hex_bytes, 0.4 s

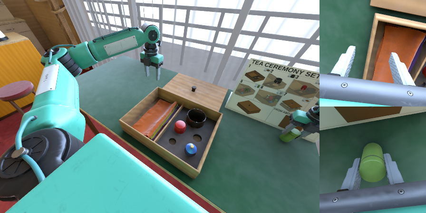R 622 485 286, 0 100 0, 83 0 -56, 38. L -41 346 572, 0 100 0, 83 0 -56, 60. Base. Camera 536, 0 72 70, 100 0 0

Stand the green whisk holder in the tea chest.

7F87F8740800800800B7080080080080080080073C800800800
